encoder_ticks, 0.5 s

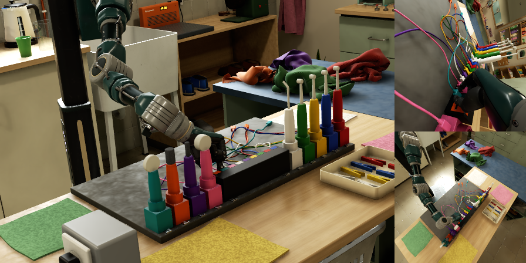R joints -29 50 73 43 86 -77 -120, 141 -772 64, 20 -38 -90, 90 44 1, 2, tips 17 35 123, 16 60 125, 7 45 63, -10 43 56, -22 42 51. Torso joints 783. Base. Camera -346 -2149 710, 29 89 -34, 94 -34 -8
1713,2621,2875,2540,3025,1170,681,2,17,35,123,16,60,125,7,45,63,-10,43,56,-22,42,51,783,0,0,2048

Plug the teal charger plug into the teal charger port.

1732,2649,2865,2483,3026,1172,652,0,17,65,110,22,28,108,7,45,63,-10,43,56,-22,42,51,783,0,0,2048
